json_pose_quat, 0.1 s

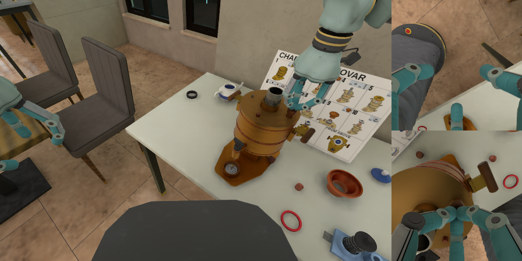R 464 -273 274, 0 1 -100, -95 30 0, 0, tips 0 -8 145, 7 4 145, -7 4 145. L 314 308 309, 0 0 -100, 70 72 0, 68, tips 0 42 146, 36 -21 146, -36 -21 147. Base. Camera 104 -1 571, 67 -1 -74, -2 -100 0
{"right": {"position": [0.464, -0.273, 0.274], "rotation": [0.004, -0.592, 0.806, 0.001], "gripper": 0.000, "thumb": [0.000, -0.008, 0.145], "index": [0.007, 0.004, 0.145], "middle": [-0.007, 0.004, 0.145]}, "left": {"position": [0.314, 0.308, 0.309], "rotation": [0.001, 0.377, 0.926, 0.001], "gripper": 0.068, "thumb": [0.000, 0.042, 0.146], "index": [0.036, -0.021, 0.146], "middle": [-0.036, -0.021, 0.147]}, "base": [0.000, 0.000, 0.000]}

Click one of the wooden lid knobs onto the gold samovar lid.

{"right": {"position": [0.464, -0.273, 0.264], "gripper": 0.003, "thumb": [0.000, -0.010, 0.146], "index": [0.009, 0.005, 0.146], "middle": [-0.008, 0.005, 0.147]}, "left": {"thumb": [0.000, 0.041, 0.146], "index": [0.037, -0.021, 0.146], "middle": [-0.037, -0.021, 0.147]}}
